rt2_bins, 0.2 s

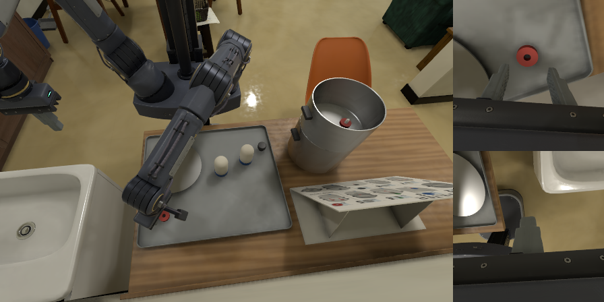R 399 -320 290, 0 0 -100, 0 -100 0, 0. L 597 -101 63, -7 -12 -99, 86 -51 0, 52. Base. Camera 784 89 735, -50 6 -86, 11 99 1

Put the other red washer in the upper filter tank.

0 128 128 128 128 128 128 255 128 128 128 128 128 128 133 128 128 128
